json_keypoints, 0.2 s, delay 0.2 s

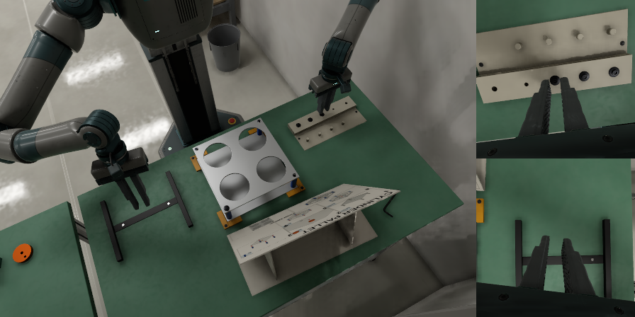R 569 -316 179, 34 -5 -94, -15 -99 0, 20. L 469 368 58, 0 0 -100, 0 -100 0, 16. Base. Camera 1015 -162 1013, -46 15 -87, 44 90 -7
{"right": {"points": [528.8, -309.5, 292.0, 572.3, -296.4, 179.2, 566.2, -335.7, 179.3]}, "left": {"points": [469.3, 367.9, 178.3, 469.2, 349.7, 58.3, 469.3, 385.5, 58.2]}, "base": [0.0, 0.0, 0.000]}

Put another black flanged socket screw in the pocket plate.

{"right": {"points": [529.0, -309.6, 292.0, 572.4, -296.4, 179.1, 566.3, -335.7, 179.2]}, "left": {"points": [467.8, 368.7, 153.4, 468.1, 350.8, 33.4, 468.2, 386.6, 33.4]}, "base": [0.1, -0.1, 0.000]}
